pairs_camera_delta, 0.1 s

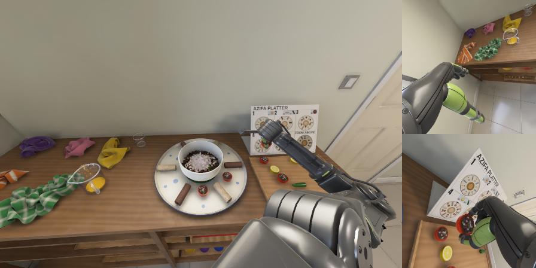R 333 42 678, 34 68 65, 33 -74 59, 27, tips 15 18 124, 16 76 125, 7 44 69, -10 41 61, -21 40 55. L -511 214 -41, 0 80 60, 64 46 -61, 96, tips 15 12 123, 21 -106 124, 4 -106 125, -13 -107 122, -28 -104 102. Base. Head -40 37. Camera 614, 0 -80 -60

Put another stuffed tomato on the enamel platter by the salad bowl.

R: position x=-11 y=+0 z=+0 rotation rx=-0.2 ry=-0.9 rz=-0.3 grip=-15 thumb thumb_x=+1 thumb_y=+5 thumb_z=-1 index index_x=+0 index_y=-5 index_z=-1 middle middle_x=+0 middle_y=+0 middle_z=+0 ring ring_x=+0 ring_y=+0 ring_z=+0 little little_x=+0 little_y=+0 little_z=+0 | L: position x=+0 y=+0 z=+0 | base forward=+0 left=+0 turn_left=+0.0
